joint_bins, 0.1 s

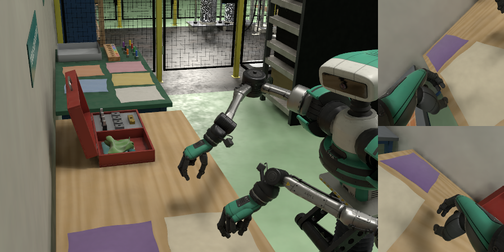R joints 113 54 -109 112 -122 62 -110, 560 -177 131, 5 0 -100, 100 -2 5, 27, tips 15 26 124, 23 69 125, 6 68 125, -10 40 66, -21 39 60. L joints 83 57 -76 117 55 -71 53, 522 149 120, 0 -1 -100, -98 18 0, 23, tips 15 -29 123, 23 -68 125, 6 -67 125, -10 -41 65, -21 -39 59. Torso joints 232. Base. Camera 957 1157 951, -25 -88 -41, -96 26 2

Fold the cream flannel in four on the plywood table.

126 128 127 138 122 132 138 74 128 128 128 128 128 128 128 128 128 128 128 128 128 128 128 125 131 127 135 123 127 135 73 128 128 128 128 128 128 128 128 128 128 128 128 128 128 128 128 128 128 128
